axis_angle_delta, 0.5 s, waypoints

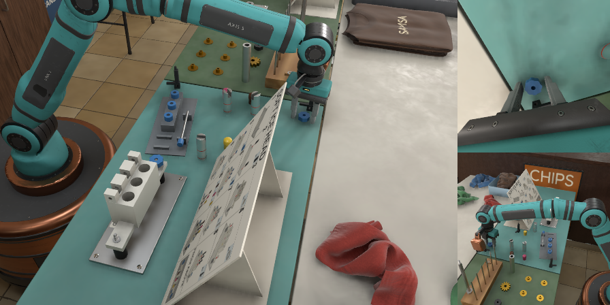R 923 174 816, 0 0 -100, -100 5 0, 45. Camera 1051 -753 1572, -25 67 -70, 93 36 0

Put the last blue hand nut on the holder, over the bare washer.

position: 0.0 0.0 1.6; rotation: 0.11 -0.07 0.99 0.5; gripper: 0.0
